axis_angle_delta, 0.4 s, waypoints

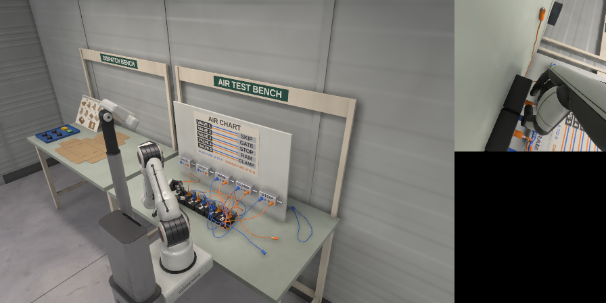R 491 404 908, 81 -48 -34, 52 85 3, 15, tips 24 41 154, 24 93 157, 9 61 101, -14 58 88, -31 56 80. Base. Camera -580 -872 2063, 67 58 -46, 65 -76 -2

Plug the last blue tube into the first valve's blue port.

position: -2.4 1.5 3.2; rotation: -0.36 -0.68 -0.64 0.1; gripper: 1.4; thumb: 0.0 0.1 0.1; index: 0.0 -0.1 0.0; middle: 0.0 0.0 0.3; ring: 0.0 0.0 0.4; little: 0.1 0.0 0.3
base: 0.0 0.0 0.0
